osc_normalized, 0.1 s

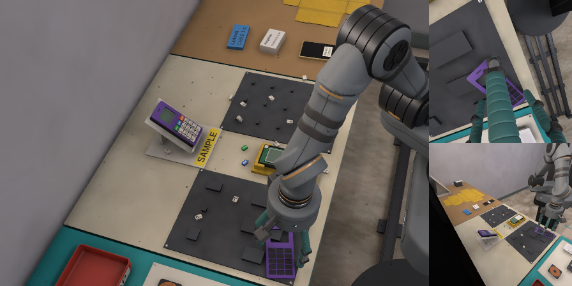R 378 165 813, 6 -4 -100, -96 -29 -4, 96. Camera 265 735 1830, 27 -59 -76, -94 -34 -7

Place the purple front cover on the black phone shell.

[0.004, -0.007, -0.020, 0.000, 0.000, 0.000, -0.50]
